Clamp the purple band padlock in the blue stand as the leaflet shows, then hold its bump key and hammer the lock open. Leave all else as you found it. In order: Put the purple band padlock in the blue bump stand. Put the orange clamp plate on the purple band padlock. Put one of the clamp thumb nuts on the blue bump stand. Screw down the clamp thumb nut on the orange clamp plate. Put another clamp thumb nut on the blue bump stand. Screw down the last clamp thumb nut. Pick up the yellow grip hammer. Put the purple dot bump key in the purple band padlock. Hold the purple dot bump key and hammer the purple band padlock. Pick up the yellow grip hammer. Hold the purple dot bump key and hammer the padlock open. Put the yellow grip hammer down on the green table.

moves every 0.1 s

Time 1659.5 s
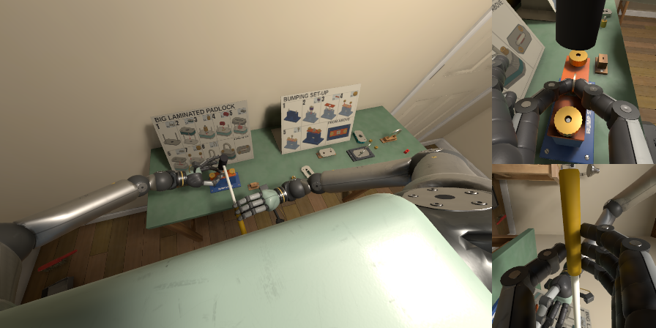C558 R495644290408499461505401491012t500484645i523514646m500514646r477513646e619587301 L472661337587537532533504406000t500508644i523422646m500494646r477422645e376591257 E484558

Lt500484492m500527483
Lt500482490m500530480
Lt500481489m500531479
hold
L500497498
hold
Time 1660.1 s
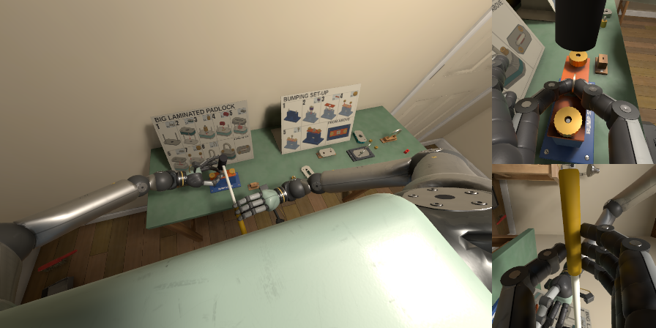C558 R495644290408499461505401491012t500484645i523514646m500514646r477513646e619587301 L472661337587538532533504406000t500507644i523422646m500494646r477422645e376591257 E484558

hold
hold
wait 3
L499497499
hold
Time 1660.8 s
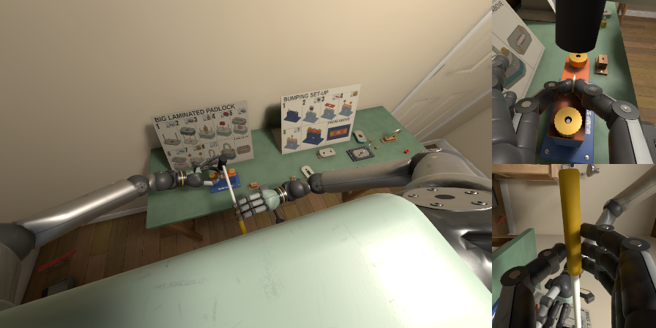C558 R495644290408499461505401491012t500484645i523514646m500514646r477513646e619587301 L472661337587537532533504406000t500507644i523422646m500494646r477422645e376591257 E484558

hold
hold
L500498498
hold
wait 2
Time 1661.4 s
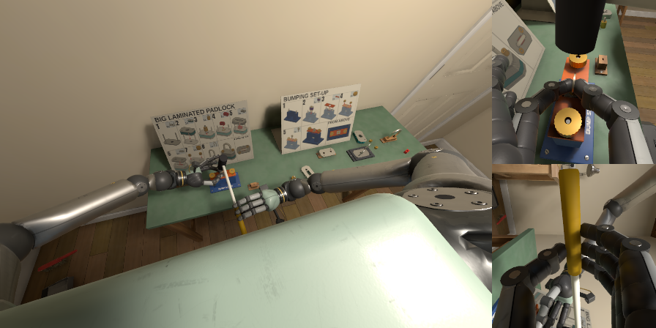C558 R495644290408499461505401491012t500484645i523514646m500514646r477513646e619587301 L472661337587537532533504406000t500507644i523422646m500494646r477422645e376591257 E484558

L499497498
hold
hold
hold
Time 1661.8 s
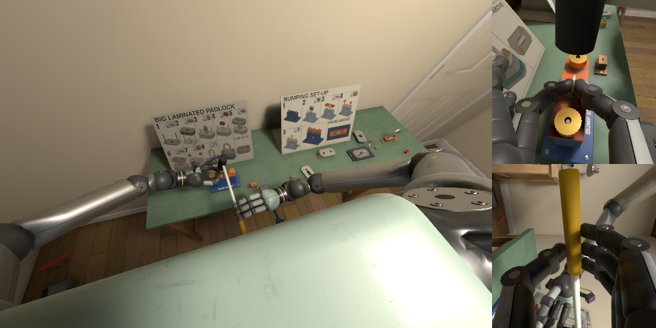C558 R495644290408499461505401491012t500484645i523514646m500514646r477513646e619587301 L472660337587537532533504406000t500507644i523422646m500494646r477422645e376590256 E484558

hold
Lt500484492m500528482r500501500
Lt500490495i500501500m500520488r500502501
L500500499t500494497m500515492
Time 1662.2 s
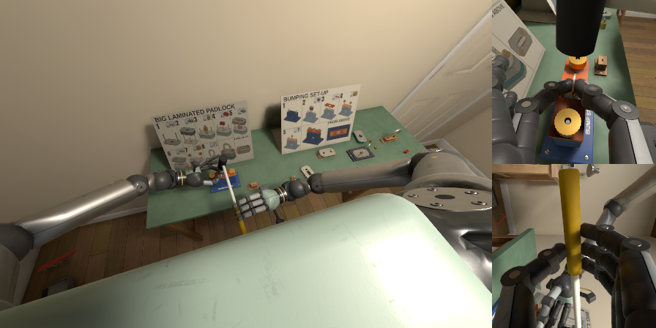C558 R495644290408499461505401491012t500484645i523514646m500514646r477513646e619587301 L472660337587537532533504406000t500507644i523423646m500494646r477423645e375590257 E484558

hold
Lt500493497r500499500
Li500499500
L500499498t500491496m500517491
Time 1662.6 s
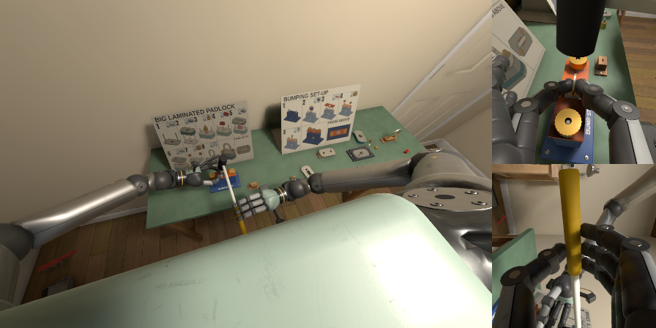C558 R495644290408499461505401491012t500484645i523514646m500514646r477513646e619587302 L472660337587537532533504406000t500508644i523423646m500494646r477422646e376590257 E484558

Lt500489495m500520489
Lt500487494m500523487
Lt500488494m500521488
Lt500493497i500501500m500515492r500501500
hold
hold
Li500499499
hold
L500498499
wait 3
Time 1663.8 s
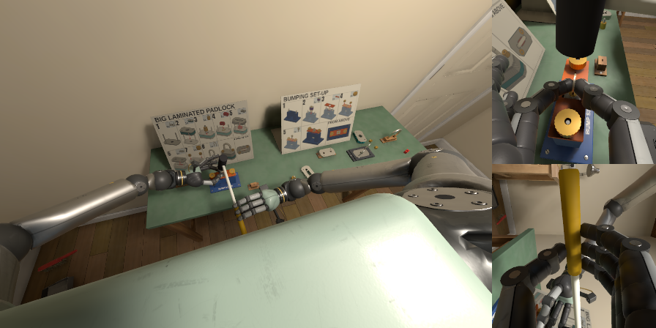C558 R495644290408499461505401491012t500484645i523514646m500514646r477513646e619587301 L472660337587537532533504406000t500508644i523423645m500493646r477423646e375590257 E484558

hold
hold
L500498499
hold
